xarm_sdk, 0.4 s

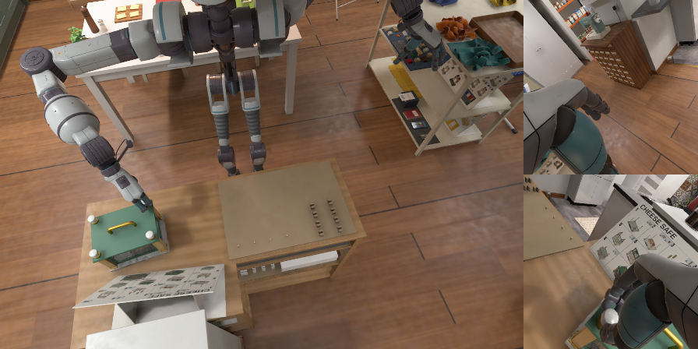R 610 -377 187, -1 0 -100, 86 51 -1, 18, tips 20 37 153, 33 76 154, 9 75 154. L 267 739 409, 0 1 -100, -38 -92 -1, 119, tips 22 14 152, 30 -130 154, 6 -130 154. Base. Camera 1173 57 1210, -52 3 -86, 12 99 -4
right.set_servo_cartesian([610.3, -377.0, 186.9, -179.6, -0.1, 120.5])
right.set_gripper_position(130)
right.move_thumb(20.4, 37.2, 153.1)
right.move_index(33.3, 76.4, 154.3)
right.move_middle(9.2, 75.1, 154.2)
left.set_servo_cartesian([267.3, 739.4, 409.0, -179.5, 0.4, -22.3])
left.set_gripper_position(850)
left.move_thumb(21.5, 13.6, 151.9)
left.move_index(29.9, -129.6, 153.6)
left.move_middle(5.8, -130.1, 154.5)
base.move(0.0, 0.0, 0.0)

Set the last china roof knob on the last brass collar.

right.set_servo_cartesian([608.0, -376.8, 185.9, -179.7, -0.3, 89.9])
right.set_gripper_position(23)
right.move_thumb(21.7, 49.4, 150.0)
right.move_index(32.3, 70.2, 152.5)
right.move_middle(8.7, 65.8, 150.5)
left.set_servo_cartesian([267.1, 739.4, 409.4, -179.5, 0.4, -22.3])
base.move(-0.1, 0.1, 0.0)
